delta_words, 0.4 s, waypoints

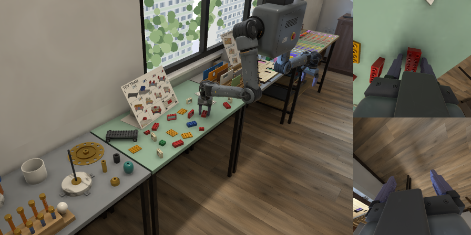R 1033 998 2052, 0 100 0, 49 0 -87, 94. L 195 1064 1693, 0 100 -1, 96 0 -28, 50. Base. Camera 1080, 0 54 84, 100 0 0

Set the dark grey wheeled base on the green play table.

R right 0 L down 1 tipaway 0 close 40 B500500500
